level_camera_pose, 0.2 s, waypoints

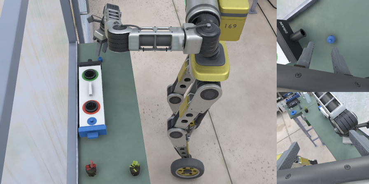R -15 776 1189, -23 48 -84, -96 6 29, 110. L -171 1035 1082, -28 94 -18, 54 31 79, 39. Base. Camera 1971, 0 78 63, 100 0 0
R496694547477548416404506529110 L457759521472594482554531579039 B500500500

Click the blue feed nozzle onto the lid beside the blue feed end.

L458759521468595493546522586039
